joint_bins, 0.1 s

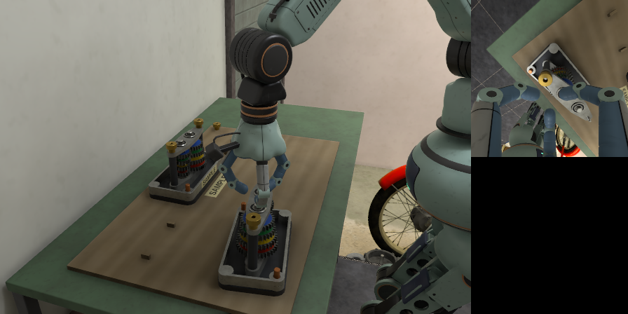R joints -47 37 92 -6 48 115, 370 400 956, 1 -1 -100, 44 -90 1, 33, tips 0 -24 132, 22 12 132, -21 13 132. Torso joints 303. Base. Camera 197 1005 1353, 30 -84 -45, -94 -33 -1

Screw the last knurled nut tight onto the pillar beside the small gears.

128 128 128 128 128 128 59 128 128 128 128 128 128 128 128 128 128 128 119 128
